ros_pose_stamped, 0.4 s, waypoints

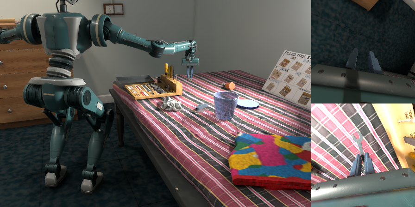R 337 -700 99, 0 -1 -100, -16 99 -1, 10. L 459 314 182, 34 0 -94, 60 -77 22, 28. Base. Camera -1512 -808 575, 92 17 -34, 18 -98 0
right_pose: {position: {x: 0.3371, y: -0.7004, z: 0.0994}, orientation: {x: 0.081, y: -0.997, z: 0.006, w: 0.002}}
right_gripper: {position: 0.0104}
left_pose: {position: {x: 0.4593, y: 0.3138, z: 0.1820}, orientation: {x: 0.926, y: 0.334, z: 0.165, w: 0.058}}
left_gripper: {position: 0.0285}
base: {forward: 0.0000, left: 0.0000, turn_left: 0.000}

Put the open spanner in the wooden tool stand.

right_pose: {position: {x: 0.3372, y: -0.7002, z: 0.1066}, orientation: {x: 0.082, y: -0.997, z: 0.005, w: 0.003}}
right_gripper: {position: 0.0001}
left_pose: {position: {x: 0.4593, y: 0.3137, z: 0.1819}, orientation: {x: 0.926, y: 0.334, z: 0.165, w: 0.058}}
base: {forward: 0.0000, left: 0.0000, turn_left: -0.001}
